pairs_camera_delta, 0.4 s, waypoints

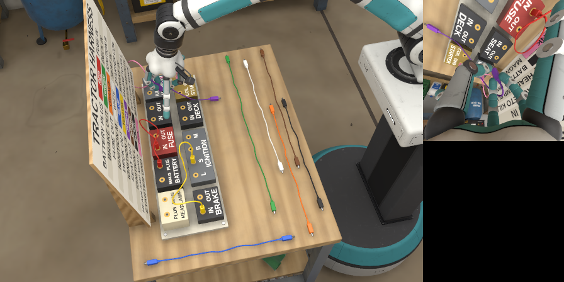R -145 -166 1290, -17 51 84, -97 -23 -6, 20, tips 0 -18 146, 112 -37 129, 12 14 147, -12 14 147, -111 -35 131. Base. Camera 1171, -5 -55 -84

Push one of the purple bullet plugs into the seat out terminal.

position x=-32 y=+17 z=+58 rotation rx=-0.3 ry=-17.2 rz=-4.6 grip=-15 thumb thumb_x=+0 thumb_y=+0 thumb_z=+0 index index_x=+0 index_y=+0 index_z=+0 middle middle_x=-12 middle_y=-1 middle_z=-4 ring ring_x=+12 ring_y=-1 ring_z=-4 little little_x=-3 little_y=-1 little_z=-4 | base forward=+0 left=+0 turn_left=+0.0
